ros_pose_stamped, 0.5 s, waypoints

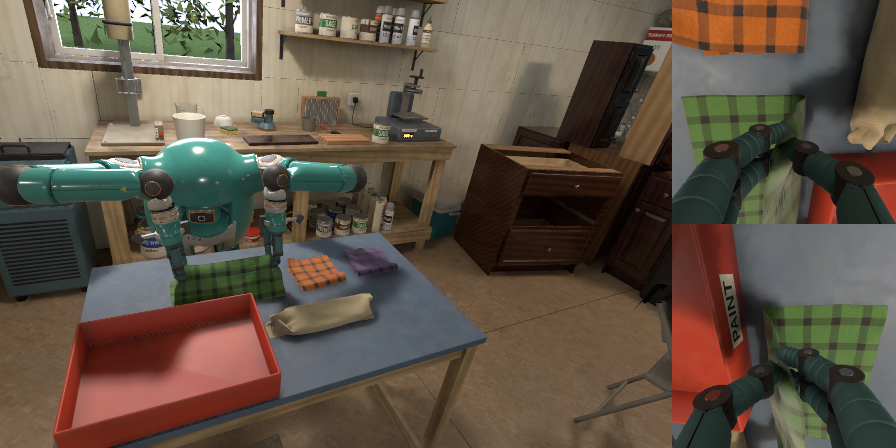R 491 -103 108, 15 14 -98, -99 -3 -16, 0, tips 0 -6 146, 12 2 147, -12 4 148. L 483 140 104, 15 -3 -99, 99 2 15, 0, tips 0 4 145, 12 -2 147, -12 -2 147. Base. Camera 1330 -113 689, -79 40 -46, 40 91 11
right_pose: {position: {x: 0.4909, y: -0.1027, z: 0.1076}, orientation: {x: -0.718, y: 0.689, z: -0.007, w: 0.103}}
right_gripper: {position: 0.0000}
right_thumb: {thumb_x: 0.0000, thumb_y: -0.0060, thumb_z: 0.1456}
right_index: {index_x: 0.0115, index_y: 0.0019, index_z: 0.1465}
right_middle: {middle_x: -0.0115, middle_y: 0.0037, middle_z: 0.1479}
left_pose: {position: {x: 0.4834, y: 0.1403, z: 0.1039}, orientation: {x: 0.699, y: 0.711, z: 0.043, w: 0.065}}
left_gripper: {position: 0.0000}
left_thumb: {thumb_x: 0.0000, thumb_y: 0.0044, thumb_z: 0.1446}
left_index: {index_x: 0.0115, index_y: -0.0021, index_z: 0.1468}
left_middle: {middle_x: -0.0115, middle_y: -0.0022, middle_z: 0.1469}
base: {forward: 0.0000, left: 0.0000, turn_left: 0.000}

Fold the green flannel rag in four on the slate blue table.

right_pose: {position: {x: 0.4619, y: -0.1063, z: 0.0876}, orientation: {x: -0.718, y: 0.688, z: -0.008, w: 0.103}}
right_thumb: {thumb_x: 0.0000, thumb_y: 0.0182, thumb_z: 0.1319}
right_index: {index_x: 0.0115, index_y: -0.0175, index_z: 0.1360}
right_middle: {middle_x: -0.0115, middle_y: -0.0173, middle_z: 0.1361}
left_pose: {position: {x: 0.4545, y: 0.1367, z: 0.0839}, orientation: {x: 0.699, y: 0.711, z: 0.043, w: 0.065}}
left_thumb: {thumb_x: 0.0000, thumb_y: -0.0169, thumb_z: 0.1320}
left_index: {index_x: 0.0115, index_y: 0.0170, index_z: 0.1360}
left_middle: {middle_x: -0.0115, middle_y: 0.0171, middle_z: 0.1359}
base: {forward: 0.0000, left: 0.0002, turn_left: 0.000}
